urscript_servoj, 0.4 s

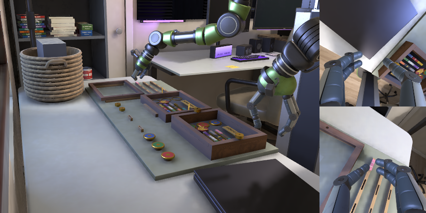R joints 75 10 72 21 -51 76, 204 -770 808, -26 -59 -77, -94 -4 35, 13, tips 0 -16 145, 12 14 146, -12 15 146. L joints -10 16 82 39 -87 106, 564 65 889, -1 0 -100, 8 -100 0, 47, tips 0 32 145, 12 -32 147, -12 -32 147. Torso joints 713. Base. Camera 1313 333 1196, -72 -61 -33, -66 75 2
servoj([1.3054, 0.1701, 1.2555, 0.3662, -0.8881, 1.3233]) # right
rq_move(228) # right
set_thumb([0.000, -0.016, 0.145]) # right
set_index([0.012, 0.014, 0.146]) # right
set_middle([-0.012, 0.015, 0.146]) # right
servoj([-0.1734, 0.2803, 1.4232, 0.6737, -1.5119, 1.8558]) # left
rq_move(161) # left
set_thumb([0.000, 0.032, 0.145]) # left
set_index([0.012, -0.032, 0.147]) # left
set_middle([-0.012, -0.032, 0.147]) # left
set_torso([0.713])
set_base([0.000, 0.000, 0.0000])

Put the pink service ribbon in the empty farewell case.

servoj([1.3089, 0.1862, 1.1865, 0.3819, -0.8300, 1.2817]) # right
rq_move(229) # right
set_thumb([0.000, -0.015, 0.145]) # right
set_index([0.012, 0.015, 0.146]) # right
rq_move(160) # left
set_thumb([0.000, 0.033, 0.145]) # left
